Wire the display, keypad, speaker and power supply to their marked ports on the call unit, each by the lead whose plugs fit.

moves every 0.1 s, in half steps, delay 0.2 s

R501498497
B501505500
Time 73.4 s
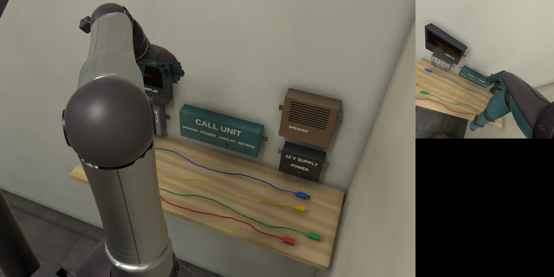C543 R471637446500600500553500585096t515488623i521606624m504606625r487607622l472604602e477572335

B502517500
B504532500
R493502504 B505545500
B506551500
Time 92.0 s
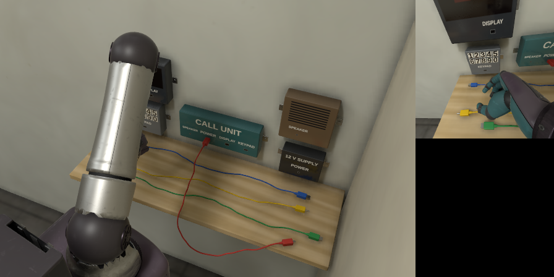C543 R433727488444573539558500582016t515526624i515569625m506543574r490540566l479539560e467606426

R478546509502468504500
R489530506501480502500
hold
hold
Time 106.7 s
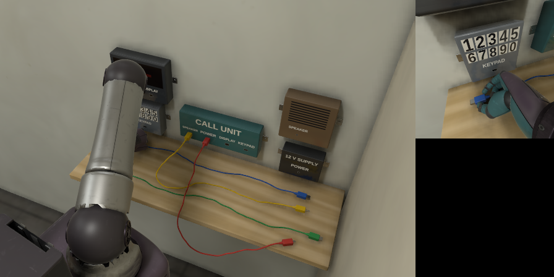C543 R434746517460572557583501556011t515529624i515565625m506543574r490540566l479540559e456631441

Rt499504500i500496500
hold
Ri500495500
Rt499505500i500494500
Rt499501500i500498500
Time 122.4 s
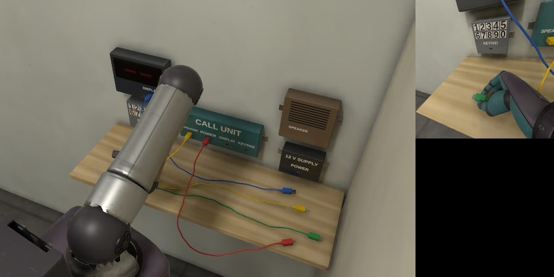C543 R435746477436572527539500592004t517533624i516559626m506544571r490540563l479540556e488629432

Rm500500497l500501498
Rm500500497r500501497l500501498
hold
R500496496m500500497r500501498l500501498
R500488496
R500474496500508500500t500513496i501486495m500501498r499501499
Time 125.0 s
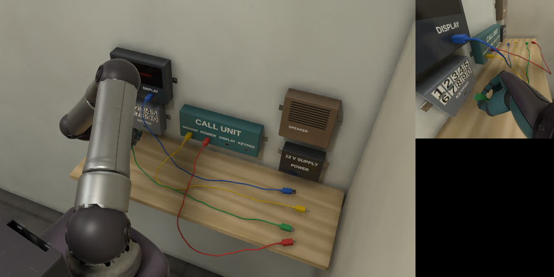C543 R442729506522572566595499469005t517532625i516560626m507544564r490543557l478542552e452632441

R504500507
R503500501500502500500
R502498499
hold
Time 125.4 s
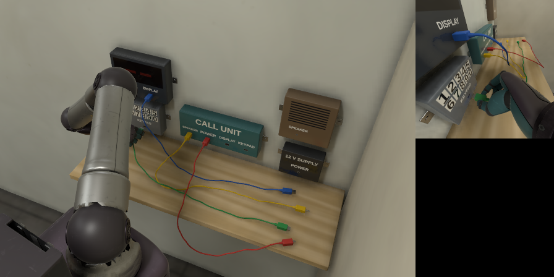C543 R443730509530572563591499458005t517533624i516560626m507544565r490542557l478542552e450637443

hold
hold
R502500504494500497500
R505500509488500495500
R503502510488500495500
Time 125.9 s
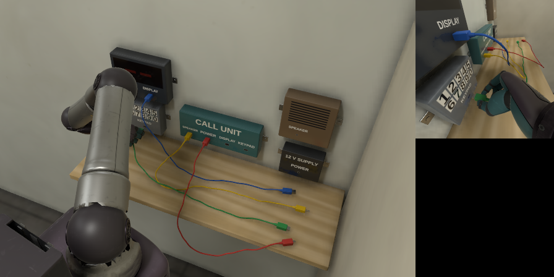C543 R443731509530572563591499458005t517533624i516560626m507544565r490542557l478542552e450637443

R504500507491500496500
R503500505
R505498504
R504498507
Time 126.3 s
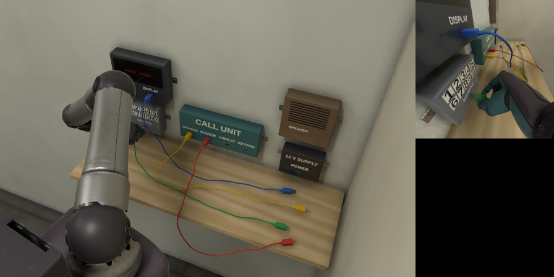C543 R444731511532575558590494458005t517533624i516560626m507544565r490542557l478542552e449640443

R504496507
R506498506
R505498504
hold
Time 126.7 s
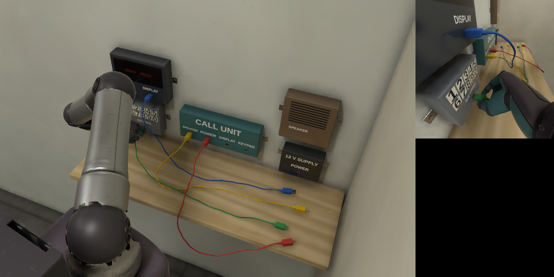C543 R444731513533575557590493458005t517533624i516560626m507544565r490542557l478542552e448641443

Rt502509498i502490497
Rt502510497i502488496m500500499
Rt502512497i502487496r500501499
Rt502513496i502486495m500501498l500500499
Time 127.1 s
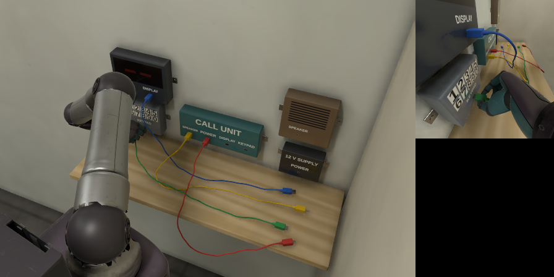C543 R445731513533575557590493458005t516533624i516560626m507544565r490542557l478542552e448641443

Rt503514496i503485495
Rt503515495i503484494
hold
hold
R502498504t503522492i503477490
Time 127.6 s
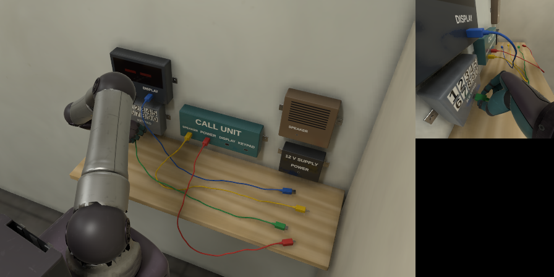C543 R445731513533575557590493458005t516533624i516560626m507545563r490543556l478542551e448641443

R503498505501502502500t504529488i505471486
R503498510502504504500t504529488i502469485
R503498514t506528488i498469483
R505502513502504504500t509528488i503470485
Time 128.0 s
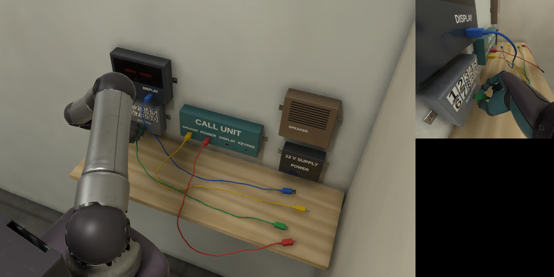C543 R445731513533575557590493457003t516535624i524559626m507545563r490543556l478542551e448641443

R505502513504504503500
R508502516
R508502519t511528488i506471486
R508504519501500502500t506529488i506470486
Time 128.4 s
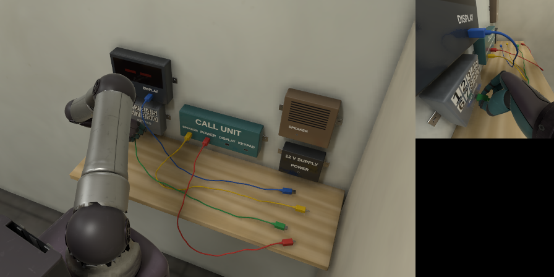C543 R445731514533575557589495455003t513534624i516560626m507545563r490543556l478542551e448642444

R508506519
R510504515
hold
R508500511
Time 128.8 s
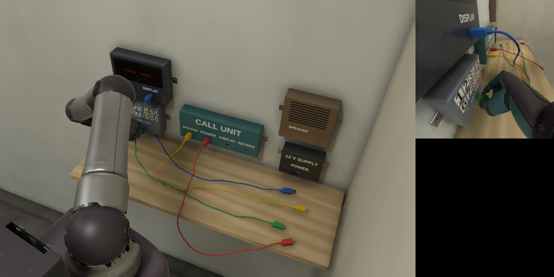C543 R445731515533575557589496454003t513535624i515561626m507545563r490543556l478542551e448643444

R508498511
R507500512
R505500513
R505502513
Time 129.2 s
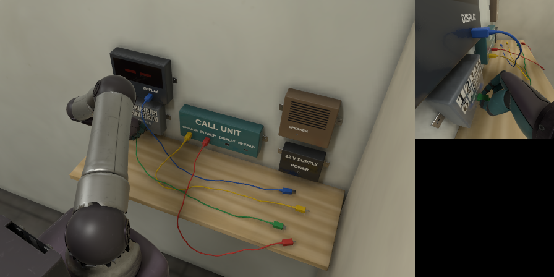C543 R446731516533575557589496454002t511536623i515561626m507545563r490543556l478542551e448643444

hold
hold
R504502507502498499500
R503500501501494497500
R501500497500492496500
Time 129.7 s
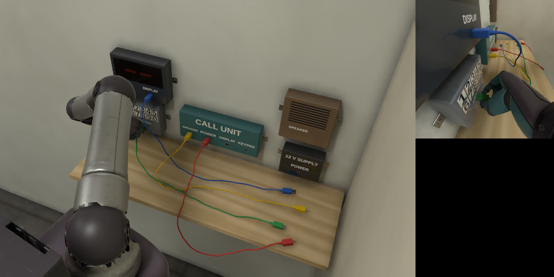C543 R445731516533576557589496454002t511536623i515561626m507545563r490543556l478542551e448643444

R500500496498494496500t505521492i505476490
R501500497498496496500t501508498i501492498
Rt499499500i500501500
Rt499497500i500503500
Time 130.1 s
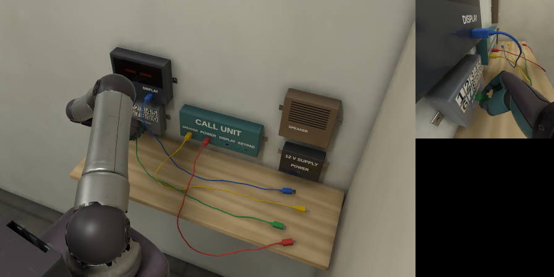C543 R445731516533575557590494457003t512536624i515561626m507545563r490543556l478542551e448642444

Rt499496500i499505500
Rt502491500i500507499m500498503r500498503l500500503
Ri500505499m500499504r500499503l500499503
Rt503495500i500502499m500500506r500498507l501498506
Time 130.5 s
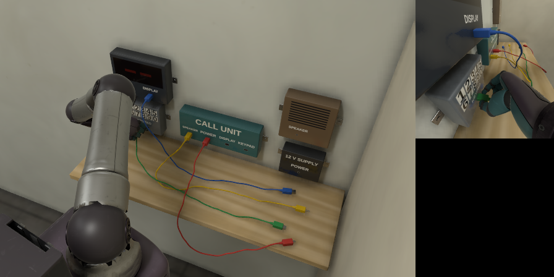C543 R445731516533575557590493458008t511533624i515565626m507545563r490543556l478542551e448642444

Rm499500506r500500504l500499503
Ri500499500m499500506r500500504l500500503
Rm500499504r500500502l500500502
Rm500500502
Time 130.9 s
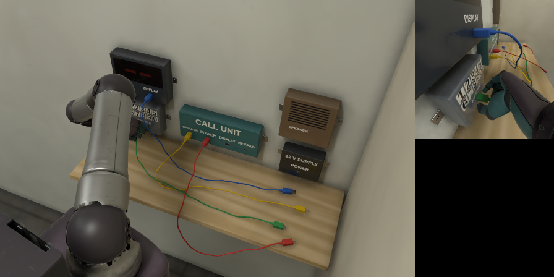C543 R445731516533575557590493458016t514526624i515569625m507544569r490541562l478540556e448642444

Rm500500502r500500502
Rr500499501l501500501
Rr500499501
hold
Rl500499501
R500496496
R498492492
R492482481497498499500
R487470466495496498500
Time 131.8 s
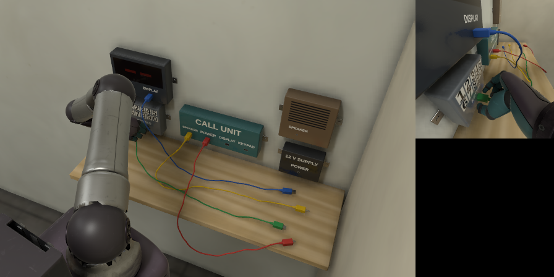C543 R445731516533575557590493458016t514525624i515569625m506543574r490540566l479539560e448642444

R476458447488490495500
R466448423479484491500
R458446400470476486500
R457446380463472481500
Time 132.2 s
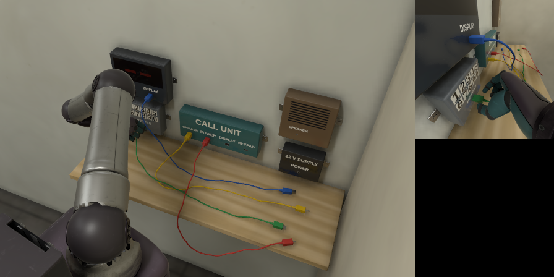C543 R443727511532577556591491460016t514525624i515569625m506543574r490540566l479539560e448637442

R473450376459468479500
R500456385456466476500
R544460404454466477500
R589462424454466477500
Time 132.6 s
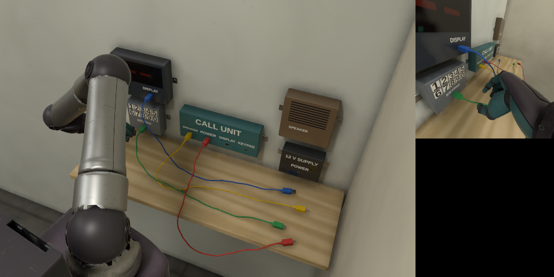C543 R436719493532583545594476478016t514525624i515569625m506543574r490540566l479539560e448625438

R623464442454466477500
R644470451454466477500
R652478458454466477500
R657488460454466477500
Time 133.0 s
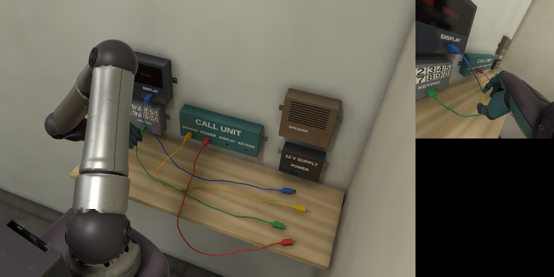C543 R445713480535588532592462503016t514525624i515569625m506543574r490540566l479539560e456612432

R657496460454466477500
R659504459454464477500
R657510460455464479500
R659514459455464479500e563480457
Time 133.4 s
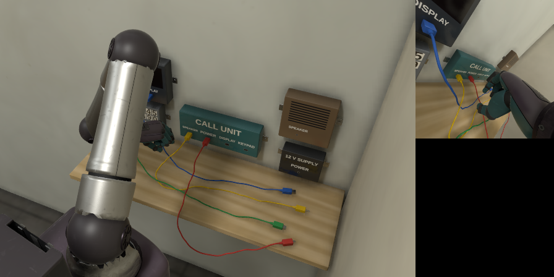C543 R475710471544589513581455536016t514525624i515569625m506543574r490540566l479539560e468603423

R657518458455466479500e562490463
R657522458456466476500
R654532457457466478500
R652540458457464478500
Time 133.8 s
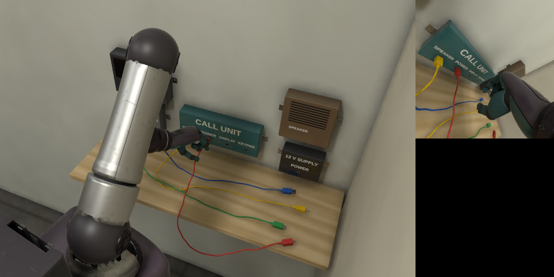C543 R502712465554584500565459564016t514525624i515569625m506543574r490540566l479539560e479599415

R649550460455464479500
R644556465457466478500
R632564476458466479500e563556512
R618570488460468480500e559566518
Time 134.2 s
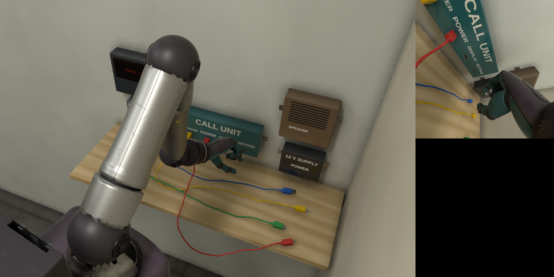C543 R529718458566575491545472585016t514525624i515569625m506543574r490540566l479539560e488601413

R598572501466472482500
R575568510472476485500
R553558515478482489500
R534542514485486492500
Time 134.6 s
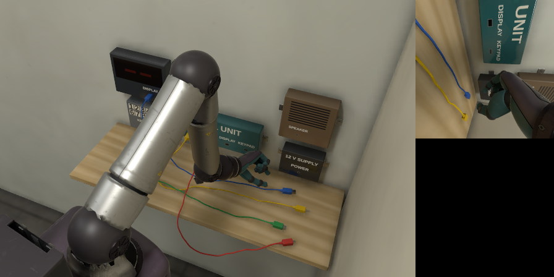C543 R550729455576564487525490596016t514525624i515569625m506543574r490540566l479539560e498611415

R521526509491492496500
R509512504496496497500
hold
hold
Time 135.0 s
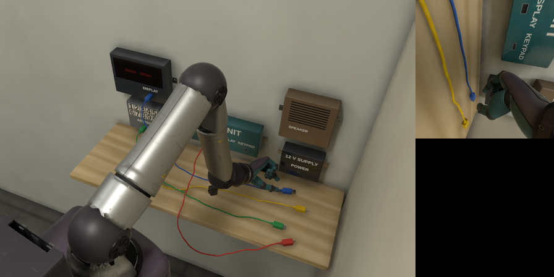C543 R558738457581558487516500599016t514525624i515569625m506543574r490540566l479539560e501619419

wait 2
R507502501
R514508501
R526518502500498500500
R533526503
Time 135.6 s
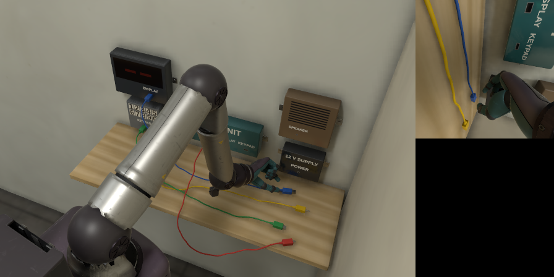C543 R559738458581557487516500599016t514525624i515569625m506543574r490540566l479539560e501620420

R533530503
R528528501t501499500
R517524498t501503499i501496499l500500499
R510516497t501502500i500498500l501500500
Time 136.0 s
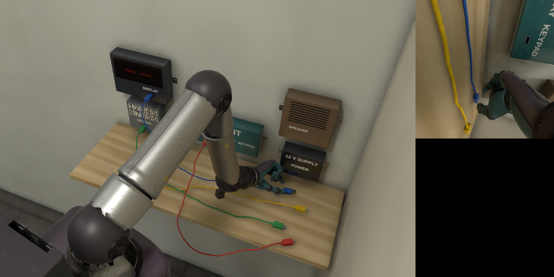C543 R563742459581557488515500599016t514525624i515569625m506543574r490540566l479539560e504625420

R505510497t500504500i500496500l500500499
Rt501508499i501492498m500500497r500500497l500501498
Rt500498501i500501500m500500501r500500501l500501500
Rt500502500i500497500m500500499r499500500
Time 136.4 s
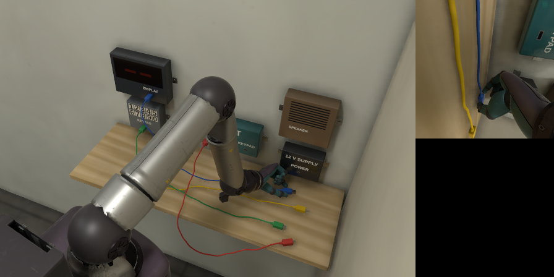C543 R566746459581557488515500599013t515528624i515567625m506543574r490540566l479539559e506628420

Rt500505499i500494499m500500498r500501498l500500499
Rt501512496i501487496r500500497l500500497
Rt499498501i499503501m500500502r500500501l500499501
Rt500501500i500499500m500500503
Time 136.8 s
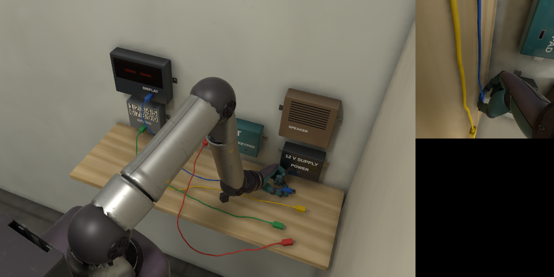C543 R566746459581557488515500599006t516531624i516562625m506543572r490540565l479540559e506629420

Rt500507499i501494499m500500499r500501500l501500500
Rt501513496i502487496r500500497l501501497
R499498498m500500497r500500497
Rt501512496m500500497r500500497l501500498
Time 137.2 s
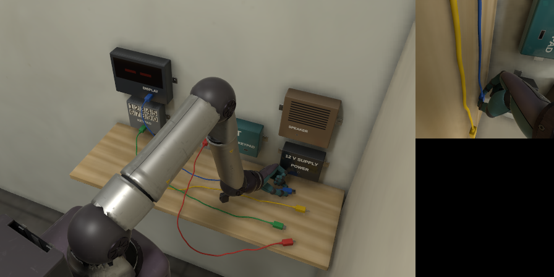C543 R566746459581557488515500599005t515532624i516561625m506543573r490540565l479539559e506629420

Rm500500497r500500497l500500498
Rm500500497l500500498
Rt501511497m500500497r500500497l500500498
hold
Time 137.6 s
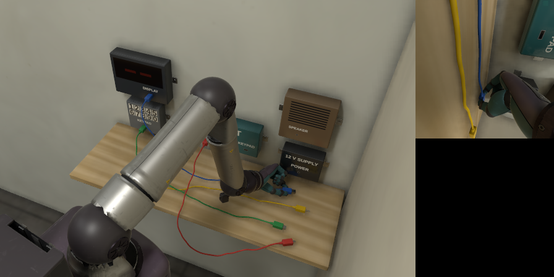C543 R566746459581557488515500599004t515533623i516560625m507544569r490540561l479540555e506629420

R498496496m500500497r500501498l500501498
R497490495
R494478489500496500500
R488462481500488500500m500501498r499501499l500501499
R479442477502478499500e509442457
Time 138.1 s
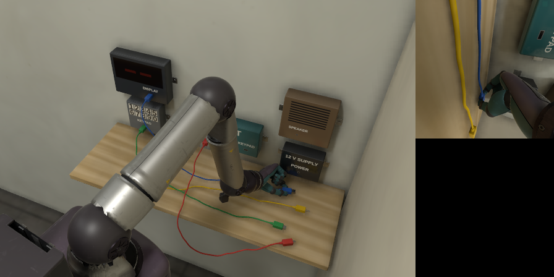C543 R566746459581557488515500599004t515533624i516560625m507544565r490541558l479541552e506628420

R465424476502466499500e508424439
R447410485501454502500r500501499
R429404494501442502500
R413406507500434500500
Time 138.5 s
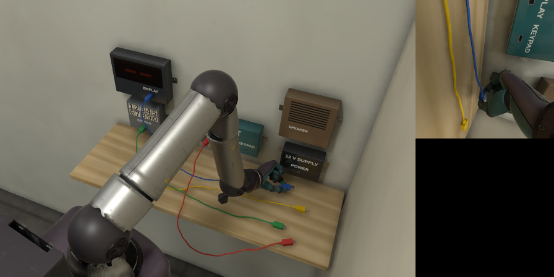C543 R563737456582557497504500600004t515533624i516560625m507545563r490542557l478542552e507619414

R398414517500430500500
R389426525500430500500
R382440529501430502500
R380458534501428502500
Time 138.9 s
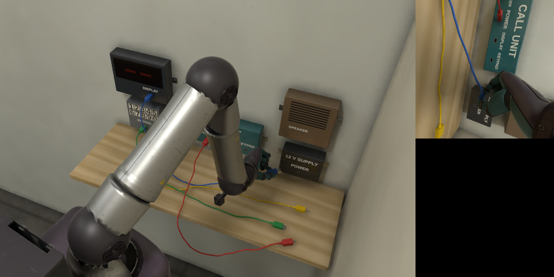C543 R549722458578557526469500595004t515533624i516560625m507545563r490542556l478542551e505604402

R381476536502428499500
R392494539502432499500
R410510543500436500500
R438520549501444502500
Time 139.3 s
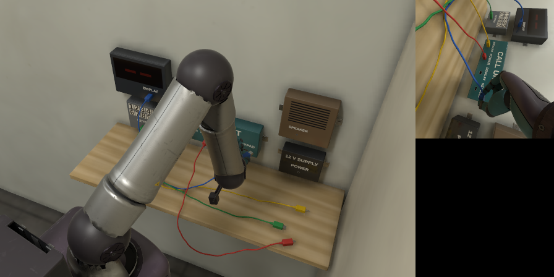C543 R529713464561557555433499575004t515533624i516560625m507545563r490542556l478542551e502597395

R467522549501452502500
R487520541501464502500
R499514528500476500500
R502508517500486500500
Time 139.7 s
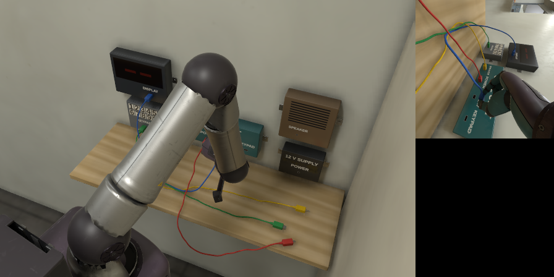C543 R516716473539557573412499548004t515533624i516560625m507545563r490542556l478542551e505601398

R503504510500492500500
hold
hold
hold
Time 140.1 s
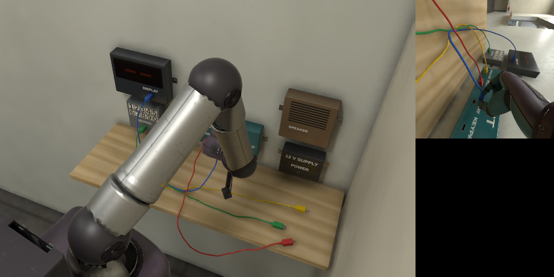C543 R515718478531557577407499538004t515533624i516560625m507545563r490542556l478542551e507605400

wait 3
R501508502
R501520506500502500500
R502528508
R503530510500502500500
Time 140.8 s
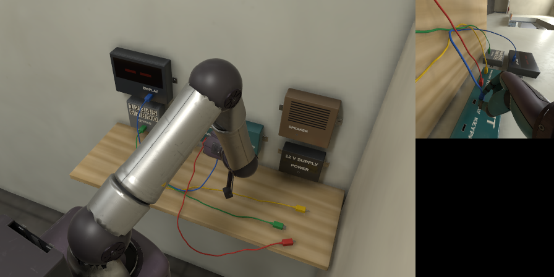C543 R516718478530557577407499537004t515533624i516560625m507545563r490542556l478542551e507606401

R501524506498502501500
R500516504
R502506504
R503502505
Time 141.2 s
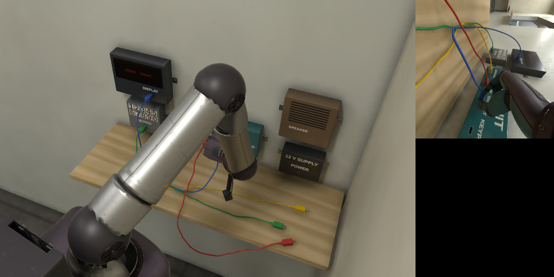C543 R516723480531557576408499538004t515533624i516560625m507545563r490542556l478542551e509610403

R504498507
R502498508
R502498508
R503498505
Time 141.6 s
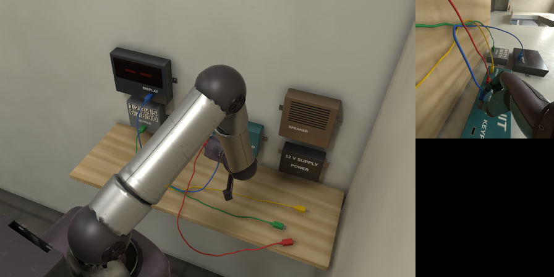C543 R517724481531558576408499539004t515533624i516560625m507545563r490542556l478542551e509611404

R502498504
hold
hold
hold
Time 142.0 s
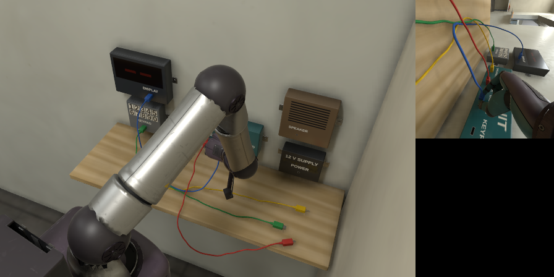C543 R517724482531558576408499539004t516533624i516560625m507545563r490542556l478542551e509611404

hold
R502500504t502520492i504480492m500500501
R503500505t504531486i506470485
R505500509t503532485i505469484
R506498511r500501500
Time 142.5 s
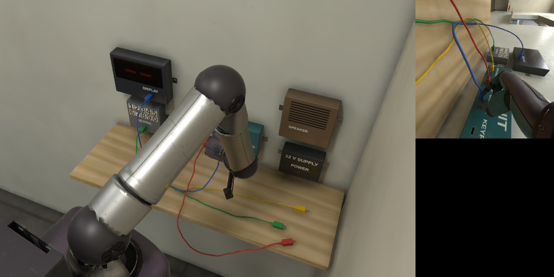C543 R517724482531558576408499539003t516534623i517560625m507545563r490542556l478542551e509611404

R507498512m500500499
R507498512i505469484
R507498514
R508498516
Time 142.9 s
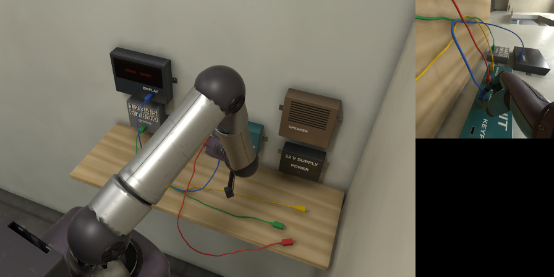C543 R518724483531558576408499539003t516535623i517560625m507545563r490543556l478542551e509612405

R509498518
R510500519
R508502516
R508502516
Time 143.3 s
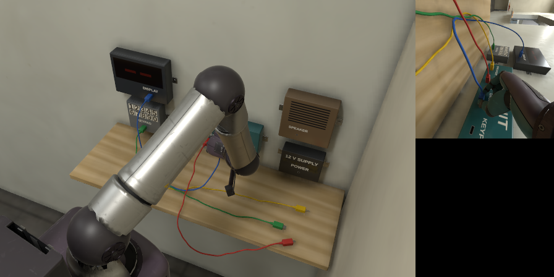C543 R518724484531558575408499538003t517535623i517560624m507545563r490543556l478542551e509612406

hold
hold
R505502509
R504500503
R502500499
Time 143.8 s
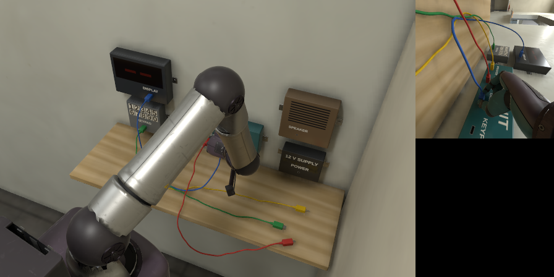C543 R518724485530558575408498538003t517535623i517560624m507545563r490543556l478542551e509613406

R501500497t503529487i505471486r500500499l500500499
R501500497t502525490i504475489
Rt502518494i503482493
Rt501506498i502493498r500500501l500500501
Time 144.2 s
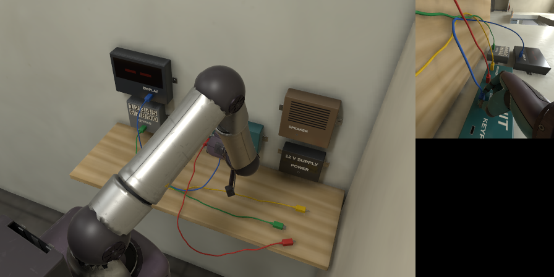C543 R518724484531558576408499538003t516535623i516560624m507545563r490543556l478542551e509612406

Rt500499500i500501500r500500501
R503500501t500497500i499503500
Rt500496500i500504500
Rt500492500i500506500m500499505r500500503l501498502
Rt499494500i499506500m500498507r500500504l501499502
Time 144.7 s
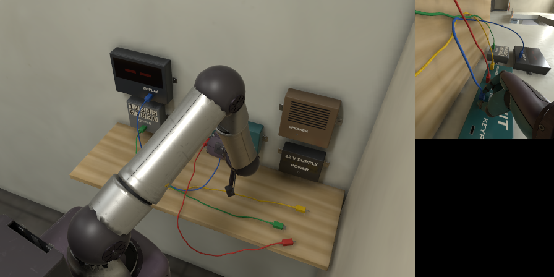C543 R518724484531558576408499539006t516532624i516562625m507545563r490543557l478542552e509612405

R498498496t499496501i499503501m500499509r500499504l501498505
Rr500498506
Rm500500502
Rm499500502r500498503l500500502
